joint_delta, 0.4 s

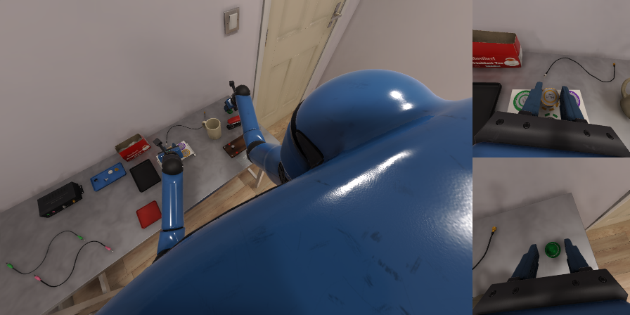R joints 29 30 72 12 -71 158, 667 -489 842, 55 -8 -83, -14 -99 0, 51. L joints -34 12 94 -23 -53 -153, 616 -61 873, 82 -17 -54, -21 -98 -1, 36. Torso joints 630. Base. Camera 80 -42 1538, 37 -31 -88, -65 -76 0

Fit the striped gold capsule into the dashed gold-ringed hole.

R496512445501543494500 L500497475491526515497 B500500500
